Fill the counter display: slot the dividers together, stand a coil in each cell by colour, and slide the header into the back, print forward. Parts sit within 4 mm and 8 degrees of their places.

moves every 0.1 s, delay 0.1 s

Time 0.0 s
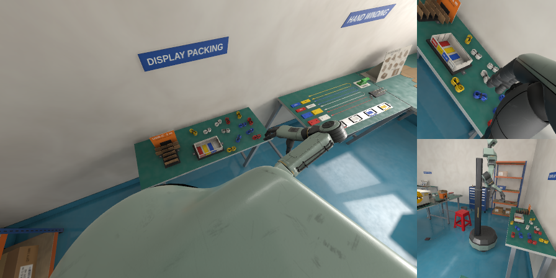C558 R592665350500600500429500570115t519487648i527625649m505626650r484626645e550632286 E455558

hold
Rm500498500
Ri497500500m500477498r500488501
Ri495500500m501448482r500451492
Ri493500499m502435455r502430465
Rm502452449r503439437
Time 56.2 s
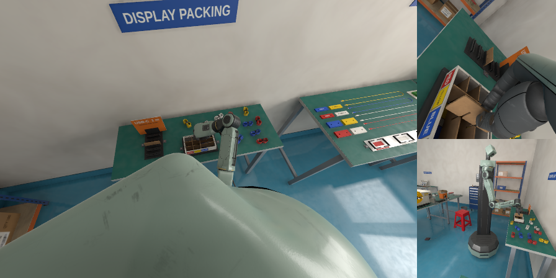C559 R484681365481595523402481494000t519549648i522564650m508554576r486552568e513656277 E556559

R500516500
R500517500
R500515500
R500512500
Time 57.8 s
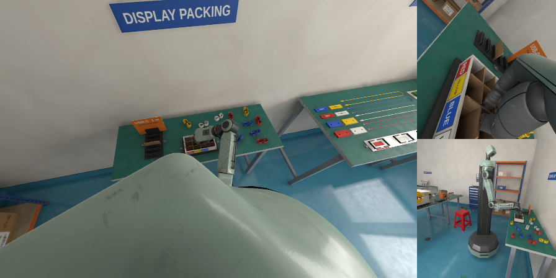C559 R484691365481595523402482494000t519546648i522567650m508554576r486552568e513657275 E556559

Rt501490501m500499505r501497508
Rt501492501m500499510r501497508
Rt502493500i500501500r500499506
Rm499501505r500500504
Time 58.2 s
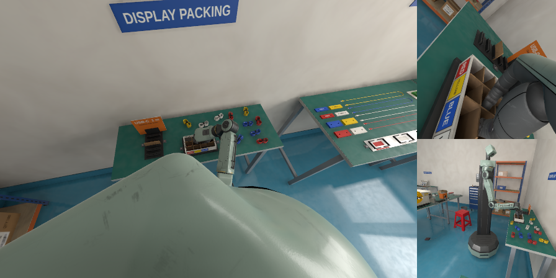C559 R484691365481595523402482494005t519538648i521573650m509553585r487549576e513657275 E556559

R501497499m499500503r500500503
R501490499t502497501
R501482500t502499501m500500502
R500477500t500502501m500500502
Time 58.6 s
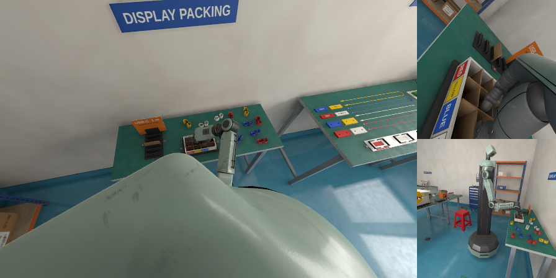C559 R484687365481595523402482494009t521535649i521573650m508553588r487549579e513657276 E556559

R492476496499504500500t499504500
R476480490498514499500t499504500
R464488485497522497500
R459498484496525496500
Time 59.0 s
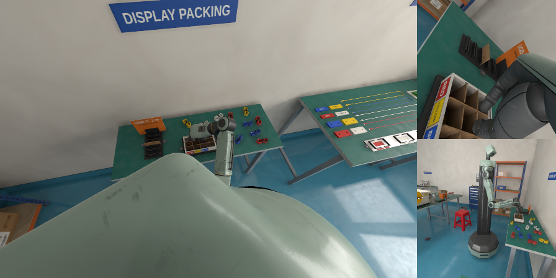C559 R475679361488597523402484514005t520539649i521573650m508553590r487549579e509659269 E556559

R458504487495526495500
R459504492496525495500
R460500496497523495500
R460497498498522495500
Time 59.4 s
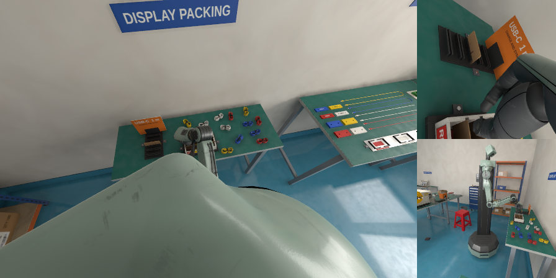C559 R458680357504598518414495550004t520540649i521573650m508553590r487549579e504661260 E556559

R458497500500522496500
R456498503502522498500
R456498504503523499500
R454497506505524500500
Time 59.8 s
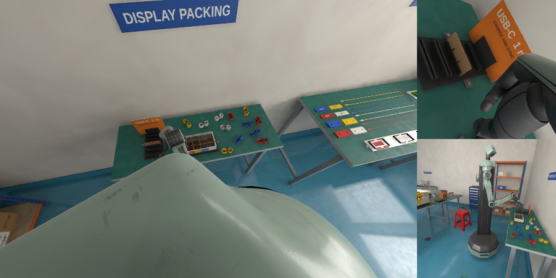C559 R439678358515598516436497577004t520540649i521573650m508553590r487549579e496660263 E556559

R451496507507524501500
R450494508507525502500
R450493508507526503500
R452495508506525502500
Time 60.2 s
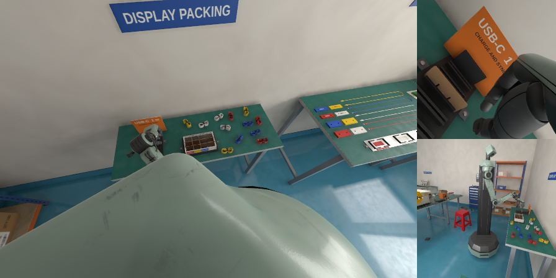C559 R417676361519596518471488595004t520540649i521573650m508553590r487549579e479655270 E556559

R465506508504521502500
R480516507502515501500
R492513504501508501500
hold
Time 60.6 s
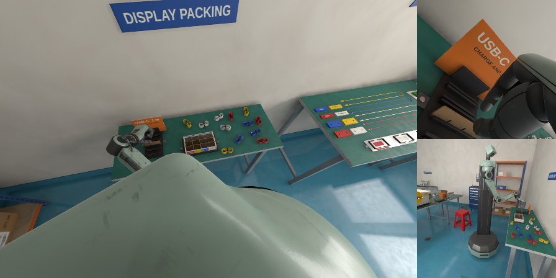C559 R407680364522596517494484598004t520540649i521573650m508553590r487549579e467648274 E556559

R501500500
hold
hold
hold
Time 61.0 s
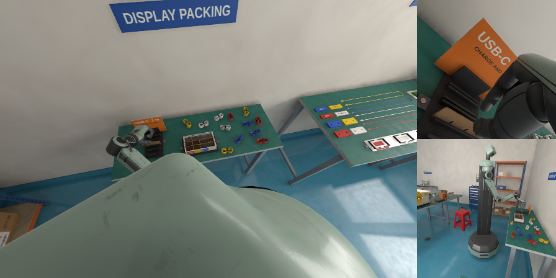C559 R407680364522596517494483598004t520540649i521573650m508553590r487549579e468649274 E556559

R500509500
R501518500
R501521500
R500519501t500502500i500499500
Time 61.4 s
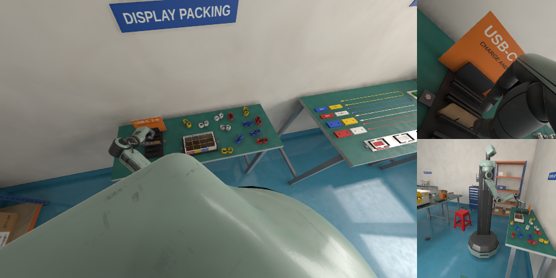C559 R407686364522596517494484598004t520540649i521573650m508553590r487549579e468649273 E556559

R500514500t499505500i500496500
R500508500i500496500
Rt500505500i501495500
Rt500505500i500495500
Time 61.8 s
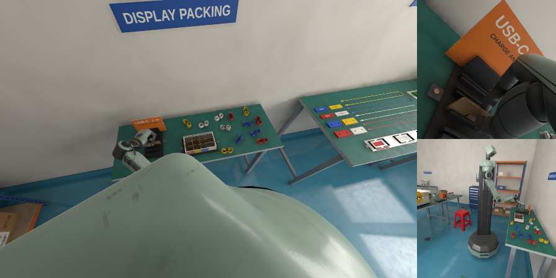C559 R407691364522596517494483598000t519544649i522569650m508553590r487549579e469649273 E556559

Rt500505500i500495500
Rt500505500i500495500
Rt500503499i500497499
Rt501510496i502491496m500500497r500500498
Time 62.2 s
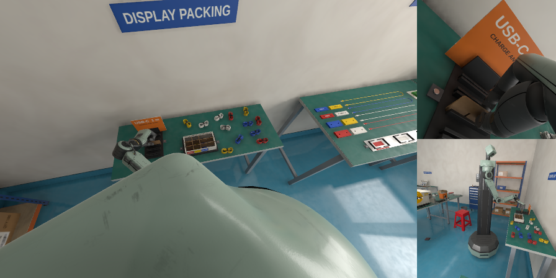C559 R407691364522596517494483598000t519548650i522566651m508553590r487549579e469649273 E556559

R501501500t502516493i503485493m500499496r500500496
Rt502518493i503483493
Rm500500496r500500497
R501500500t502516494m500500496r500500497
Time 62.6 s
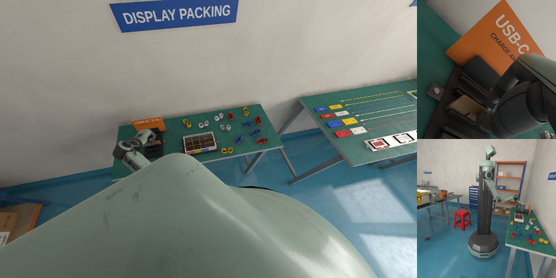C559 R407691364522596517494483598000t519549648i522565650m508552585r487549575e469650273 E556559

Rr500500497
Rm500500496r500501497
Rr500501497
Rm500500496r500501497
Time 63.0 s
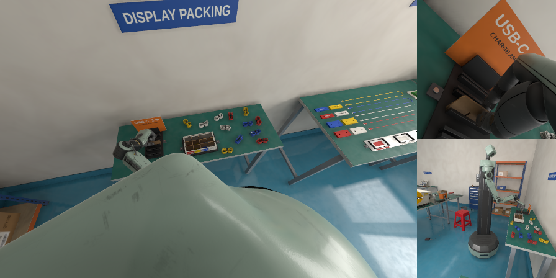C559 R407691364522596517494483598000t519549648i522565650m508552581r487550571e469650273 E556559

R500498499
R500493499m500501497r500501497
R500487500
R500481500
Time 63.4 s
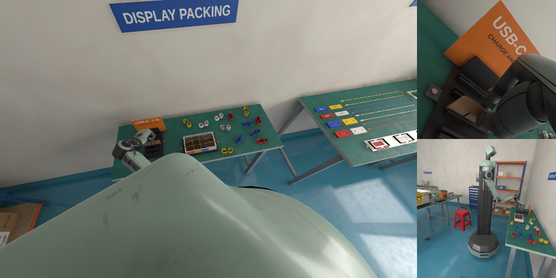C559 R407688364522596517494483598000t519549648i522565650m508553577r487551568e469650273 E556559

R505479501500495500500m500501498r500501499
R514481502500486500500
R526484502501479500500
R536486502502476501500
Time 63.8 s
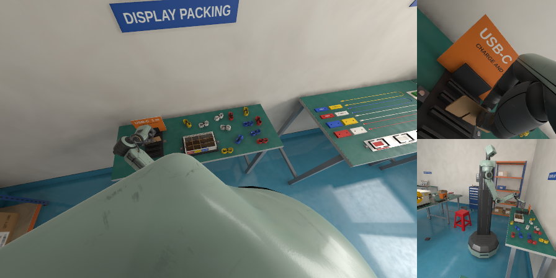C559 R413679365518596522476483595000t519549648i522565650m508554575r487552567e477653271 E556559

R541488502503476502500
R544490502504477502500
R545492501504478501500
R546494501503480500500
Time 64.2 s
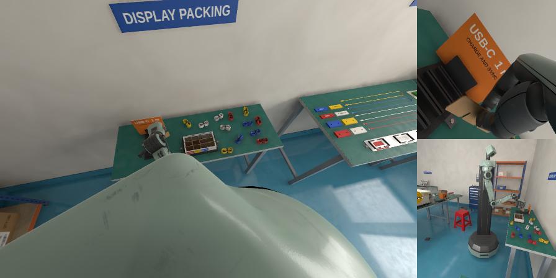C559 R431675366506595531444477580000t519549648i522565650m508554575r487552567e495660262 E556559

R546495501502481500500
R545496501502482500500
R545497501502483499500
R545498500500483498500
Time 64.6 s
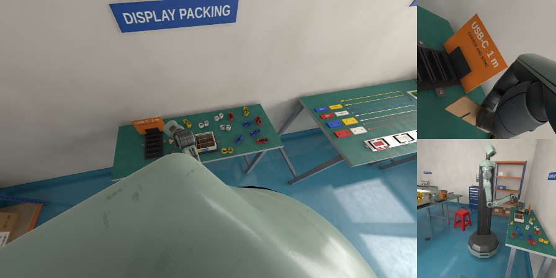C559 R452672367497593536424474560000t519549648i522565650m508554575r487552567e504661257 E556559

R546499500499482498500
R548500502499481497500
R550502502498481496500
R552503501496478496500
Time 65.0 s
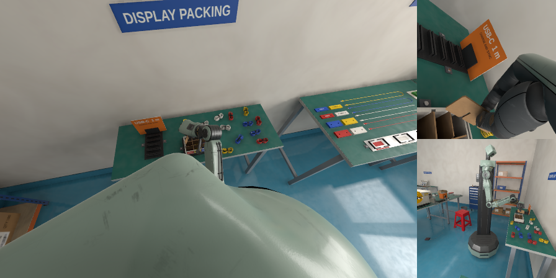C559 R473672367490594533410478536000t519549648i522565650m508554575r487552567e508660263 E556559

R555505501495474496500
R549508502496474496500
R536510502497476497500
R520510501497483498500
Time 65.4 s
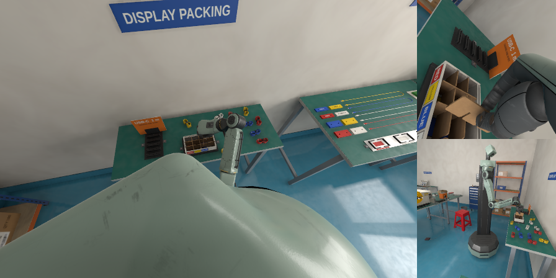C559 R493675367483595525402482500000t519549648i522565650m508554575r487552567e516656279 E556559

R507507500
R500504499498498498500
hold
hold
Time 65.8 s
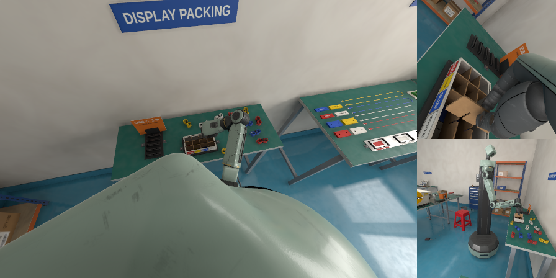C559 R495677367483596522402484494000t519549648i522565650m508554575r487552567e517654282 E556559

Rt504516494
hold
R500500500
hold
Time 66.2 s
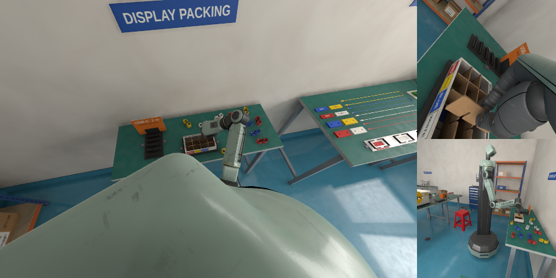C559 R495677367483596522401484494000t520549648i522565650m508554575r487552567e517654282 E556559

hold
R499500500
hold
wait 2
R502502501500500502500
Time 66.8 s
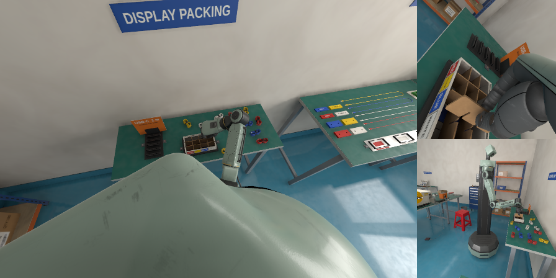C559 R495677367483596522401484494000t520549648i522565650m508554575r487552567e517654282 E556559

R503504502500500503500
R502505502
R500506501500499501500
R500507500
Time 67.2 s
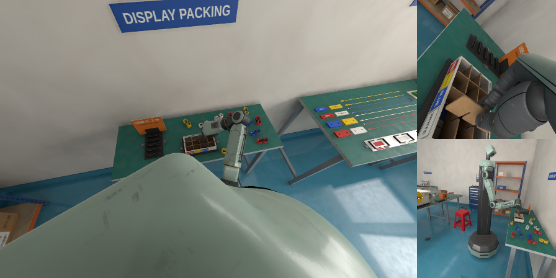C559 R495680368480596521402481493000t520549648i522565650m508554575r487552567e518654282 E556559

R500509500
R500513499
R500516500
R500516500
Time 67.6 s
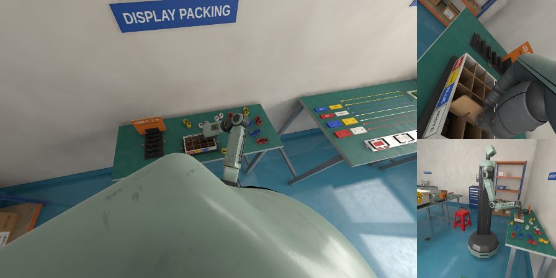C559 R495685368480596521402481493000t520549648i522565650m508554575r487552567e517655281 E556559

R500515500
R500512500
R500508499
R500504499
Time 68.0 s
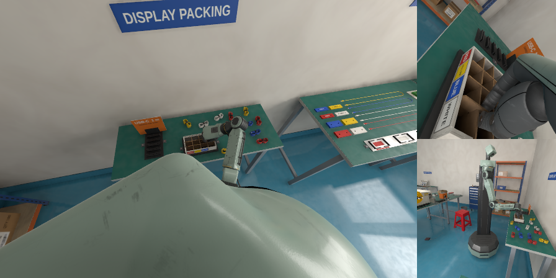C559 R495691368480596521402481493000t520549648i522565650m508554575r487552567e517655280 E556559

R501501500
hold
R500500500
Rt502512496i502488496
Rt501504499i501496499
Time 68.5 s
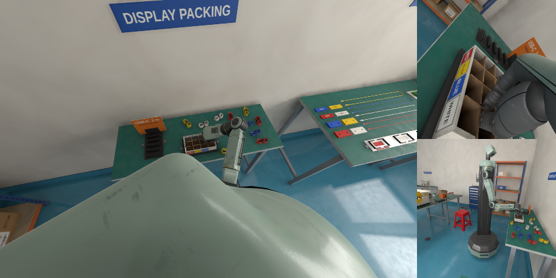C559 R495691368480596521402481493000t520549648i522565650m508554575r487552567e517655280 E556559

Rt500499500i500501500
hold
Rt500499500
Ri500501500
Rt500497500i499503500
Rt501493500i499507500m500498503r500499504
Rt501491500m500499505r500499506
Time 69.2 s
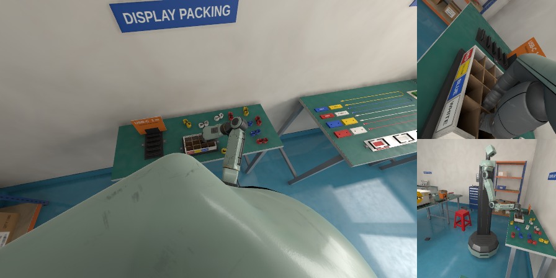C559 R495691368480596521402481493000t519546648i522568650m508554575r487552567e517655280 E556559

Rt501491500i500504500m500499510r500499506
R500499500i500501500r500499507
R500493500t501495500m500500504r500499506
R501485500m500500503r500498505
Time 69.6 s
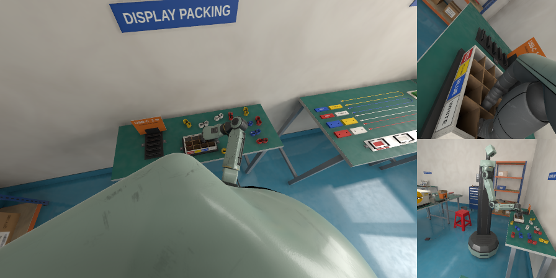C559 R495690368480596521402481493006t519537648i521573650m508553585r487550575e517655280 E556559

R501479500t500501500m500500503r500499503
R501478501501502500500t499503500
R508484511503509498500t499504500m500500503
R517493522506517495500
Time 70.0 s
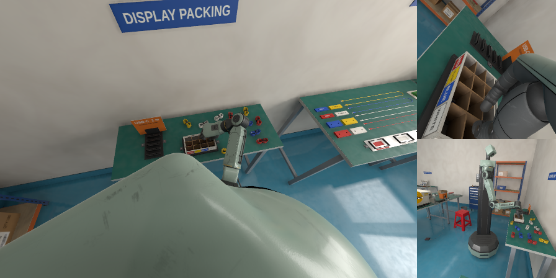C559 R496682369481595523402482496006t520538648i521573650m508553588r487548579e518655281 E556559

R520501535509523493500
R519504544510526492500t500497500i499503500
R517499549511526492500t500493500i499507500
R514492551511526492500t500490500i498510500
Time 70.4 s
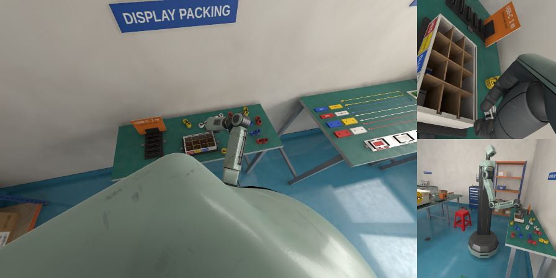C559 R505682386502593538405490529006t519538648i521574650m508552590r487549580e516655280 E556559

R510489552511527492500t500489500i499511500
R507488552512527491500i499508500
R502491544511525492500
R498495536510522493500
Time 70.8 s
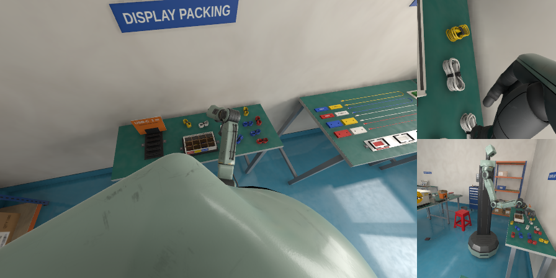C559 R511677409530584545423494563023t519527648i520586650m508552590r487549580e512653286 E556559

R497503527509518493500
R498515517506512495500
R499517508504507497500
R499509503
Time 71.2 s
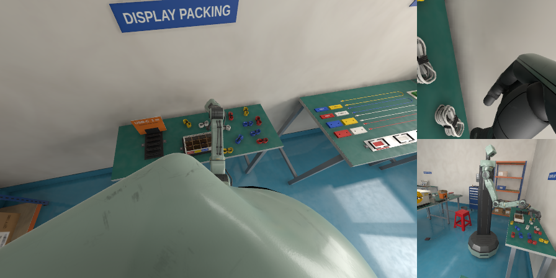C559 R511680419546577543439492579025t519526648i520587650m508552590r487549580e508652288 E556559

hold
hold
R500512500
R500523500
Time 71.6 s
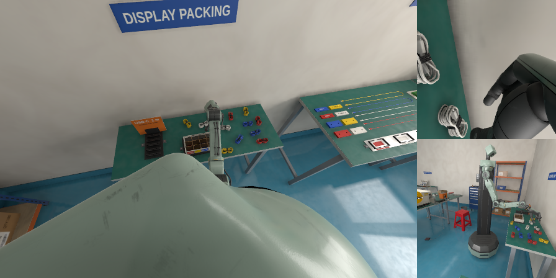C559 R511681420548576544440491580025t519526648i520587650m508552590r487549580e507652288 E556559

R499526499
R499523500
R500519500
R500513499t500501500i500498500
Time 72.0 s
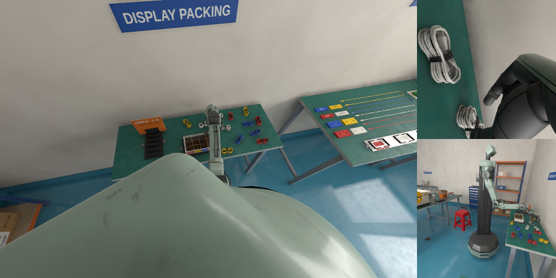C559 R511692420548576544440492580025t519526648i520587650m508552590r487549580e507653287 E556559

R500508499t500504500i500495500
R500505500
Rt500504500i500495500
R500500500t500503500i500495500
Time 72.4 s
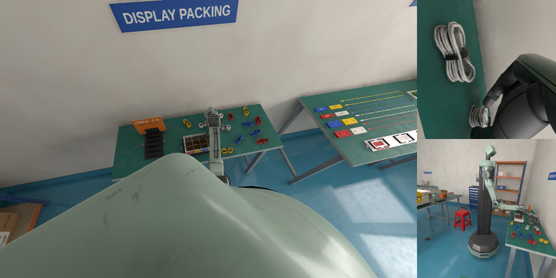C559 R511696420548576544440492580019t519529648i520583650m508552590r487549580e507653287 E556559

Rt500503500i501495500
Ri500499500
Ri500497499m500500499
Rt501506499i501493498m500500497r500500497
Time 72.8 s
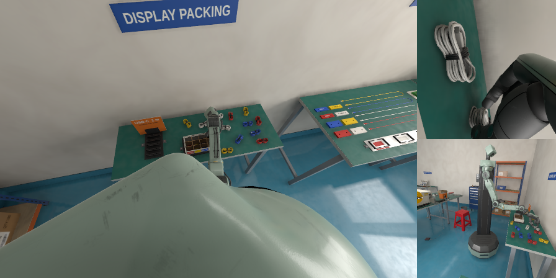C559 R511696420548576544440491580017t519530648i520580650m508552590r487549580e507653286 E556559

R499499499500500501500t501507499i501491498m500499496r500500496
R496490496502503505500t501508498m500500496
R492481491504506509500m500500496r500500497
R488477482506511515500t501509498m500500496r500500497
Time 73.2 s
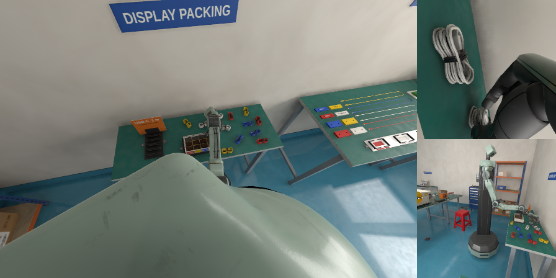C559 R509693418545578544443487581015t519531648i520578650m508552585r487549576e507654283 E556559

R486477474507516520500m500500496r500500497
R488477471508517522500m500500496r500501497
R491477469508517522500m500500496r500501497
R494478467508518522500
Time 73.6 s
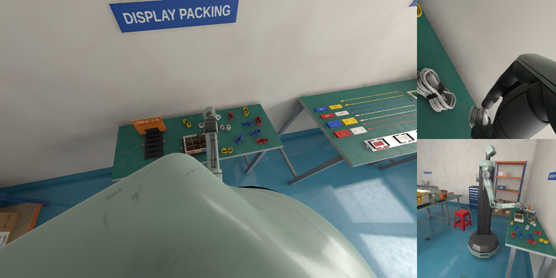C559 R503683407530584544471464589015t519531648i520579650m508552580r487549572e506659269 E556559

R496479468509518522500m500501497r500501497
R497480469509517522500
R498482469508517522500
R499484470508517522500m500501499r500501498
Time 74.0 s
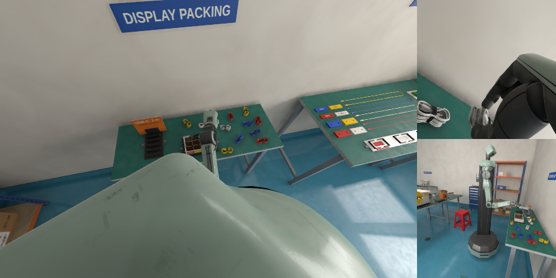C559 R501674393513586550509449585016t519531648i520579650m508553577r487550569e507662254 E556559

R500485472509517523500
R501487473509516523500
R501489475509516522500
R501492478509516522500
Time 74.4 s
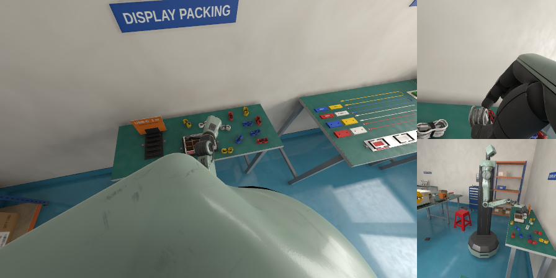C559 R500667381497580560548449571016t519531648i520579650m508554576r487551567e509662241 E556559

R501495480509516522500
R501498482508516522500
R501500485508515523500
R500503487508516523500
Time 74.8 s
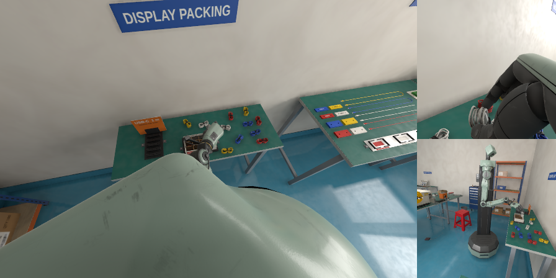C559 R500664372487568572579463550016t519531648i520579650m508554576r487551567e511662234 E556559

R500506489508517524500
R500509492509517524500
R500512494508516523500
R499515497506512517500
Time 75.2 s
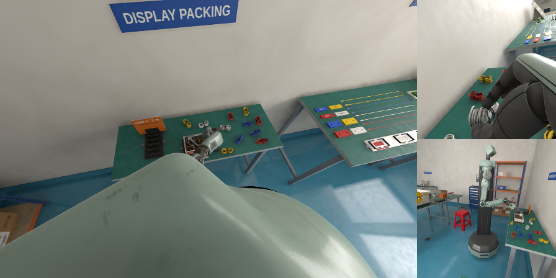C559 R500666368484552584597491524016t519531648i520579650m508554576r487551567e513662234 E556559

R499516500503508510500
R499510500501504505500
R500503500
hold
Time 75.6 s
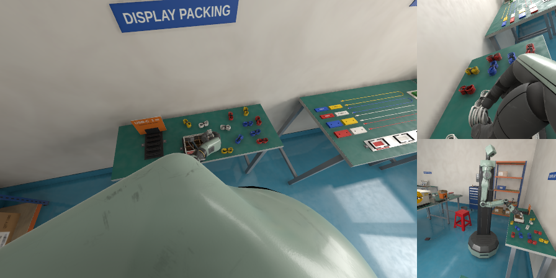C559 R500671368486546588599504513016t519531648i520579650m508554576r487551567e513662234 E556559

hold
R500504505
R499508509
R499508507
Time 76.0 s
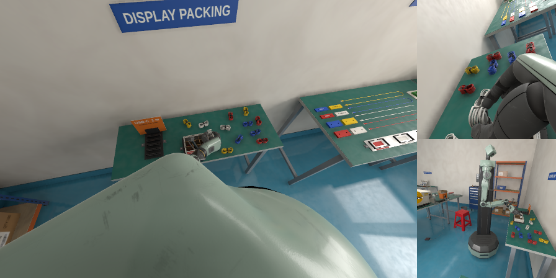C559 R500673370486546588599504513016t519531648i520579650m508554576r487551567e512662236 E556559

R500506501
R501503495
R502501492
R501503497497500499500
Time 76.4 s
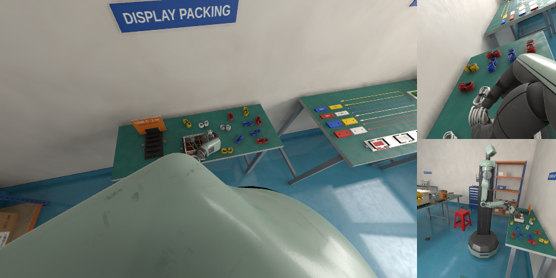C559 R500675369486546588599504513016t519531648i520579650m508554576r487551567e512662235 E556559

R499507505492500498500
R497513512486500497500
R496517515483500497500
R498517509488500498500
